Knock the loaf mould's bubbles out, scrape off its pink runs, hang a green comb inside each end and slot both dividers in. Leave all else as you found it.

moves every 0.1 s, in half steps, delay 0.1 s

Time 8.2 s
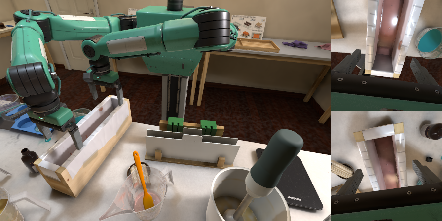C539 R425606338500600500405500531110e379542420 L442607394500600500405500531110e531531376

R505534503 L503536504
R503532504e505514493 L503536504
R502530502e507508493 L502532502
R502518502e505510493 L504518499
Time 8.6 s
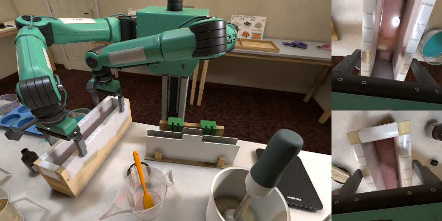C539 R425615338500600500405500531110e379545419 L442616394500600500405500530110e530536375

hold
L503498504
hold
hold
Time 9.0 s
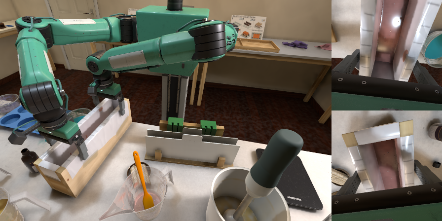C539 R425617338500600500405500531110e379546419 L442619394500600500405500530110e529537375

hold
R502498502500500500495 L502498500500500500495
hold
R503498504500500500495 L503498504500500500495
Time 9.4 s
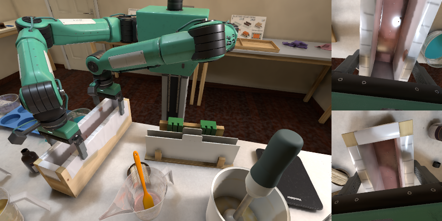C539 R425617338500600500405500531105e379546419 L442619394500600500405500530105e529537375

hold
R503498504500500502495 L503498504500500500495
hold
R502466502 L505466503
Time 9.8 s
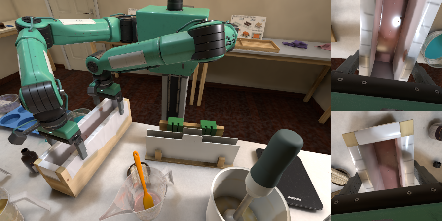C539 R425617338501600500405501531102e379546419 L442619394500600500405500531102e529537375

R502410502 L505410503
R504364501498500502500 L504368501
R507350505 L505362505
R505452505e508482497 L505464505e499486506
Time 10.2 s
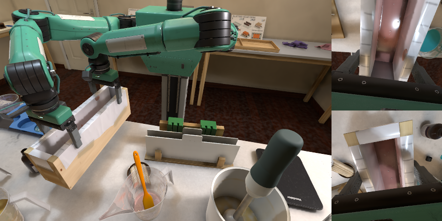C539 R425599338500600500405500530102e379540420 L442600394500600500405500531102e532530376

R502628500e505558483 L502636500e478568490
R498664498e503574481 L499664496
R497524496e503510495 L499522494
R504384501e505452505 L504386501
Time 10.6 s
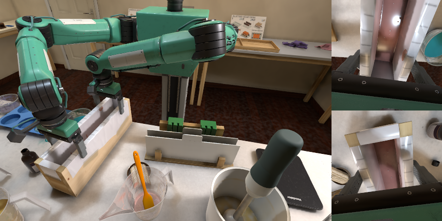C539 R425615338500600501405500530102e379545419 L442617394501600501405500531102e530537375

R510344510e511438504 L510348510
R510440510e508484497 L508444511
R503622504e503560483 L502618502
R495666497e503574481 L497656494
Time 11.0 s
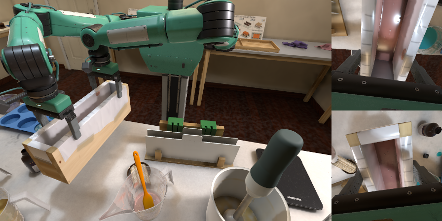C539 R426599339500600499405500530102e379536421 L443602395499600499405499531102e532526377

R495528493e505512493 L497518492
R500398500e507454503 L502396502
R508346509e509436506 L508348511
R510436510e506484499 L510438512
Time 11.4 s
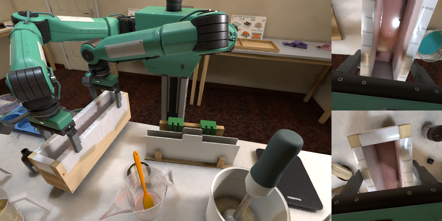C539 R425603337501600501405500531102e379541420 L441604393500600501405500531102e531531376

R505618503e503562483 L505618503
R497666496e504576479 L499662496
R495530493e505512493 L497524492
R502400498e503460506 L502404500
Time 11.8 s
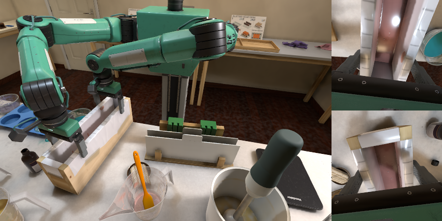C539 R425614338501600501405500530102e379544419 L442615394500600501405500531102e530535375

R505350507e507440507 L505352507
R510436510e506480499 L510438510
R505616507e503560483 L507624505
R500664498e505574481 L500662498
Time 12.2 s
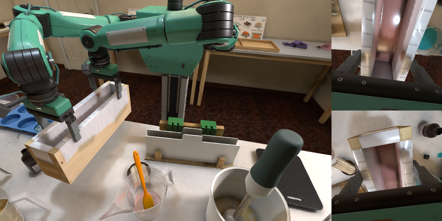C539 R426601339500600499405500530102e379537420 L443603395499600499405499531102e532526377

R495528493e505512493 L497518492
R500408500e503458506 L500398498
R505352507e507440507 L505354505
R510436510e506482499 L508442511
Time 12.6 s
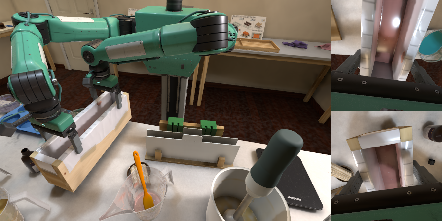C539 R424605337500600500405500531102e379542420 L441605393500600501405500531102e531532376

R505614507e505556483 L507618505
R498664500e506574479 L502658498
R495530493e505514493 L497522492
R500400500e506460501 L500400498
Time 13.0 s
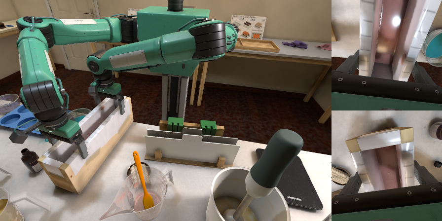C539 R425617338501600500405501531102e379546419 L442618394501600501405501531102e529537375

R505352505e507440507 L507354505
R510440510e506482499 L510442510
R505620507e505558483 L505620505
R498690500e506590477 L500684498
